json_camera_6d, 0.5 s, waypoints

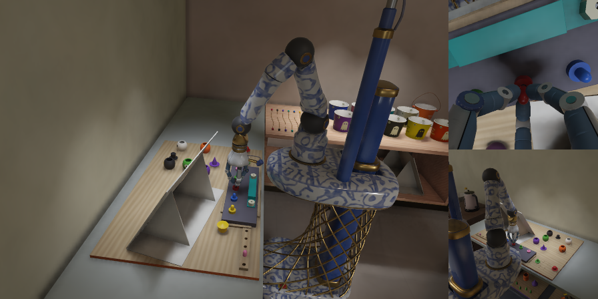R 51 131 1282, -5 88 47, -81 23 -53, 8, tips 0 -12 146, 11 6 146, -10 6 146. Base. Camera 787, 6 -88 -47
{"arm": {"position": [0.051, 0.131, 1.282], "rotation": [0.579, 0.412, -0.704, -0.814, 0.235, -0.532], "gripper": 0.008, "thumb": [0.000, -0.012, 0.146], "index": [0.011, 0.006, 0.146], "middle": [-0.010, 0.006, 0.146]}, "base": [0.000, 0.000, 0.000]}

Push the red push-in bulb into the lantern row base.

{"arm": {"position": [0.050, 0.140, 1.287], "rotation": [0.578, 0.412, -0.704, -0.814, 0.233, -0.532], "gripper": 0.000, "thumb": [0.000, 0.000, 0.139], "index": [-0.005, -0.003, 0.136], "middle": [0.005, -0.002, 0.137]}, "base": [0.000, 0.000, 0.000]}
